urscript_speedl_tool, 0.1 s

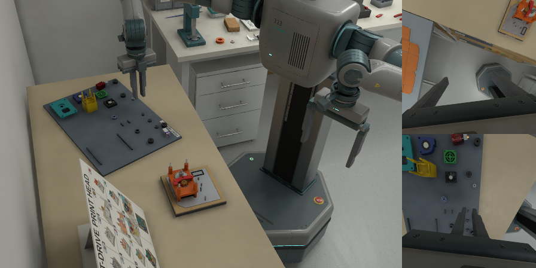R -190 953 1306, 0 100 0, 84 0 54, 19. L 374 792 860, 0 100 0, -74 0 67, 128. Base. Camera 1043, 3 66 75, 100 -4 0

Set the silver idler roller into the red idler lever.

speedl(in_tool([0.155, 0.000, 0.060, 0.00, -0.01, 0.45]), a=5) # right
rq_move(217) # right
speedl(in_tool([0.000, 0.000, 0.000, 0.00, 0.00, 0.00]), a=5) # left
rq_move(0) # left
set_base([0.000, 0.000, 0.00])
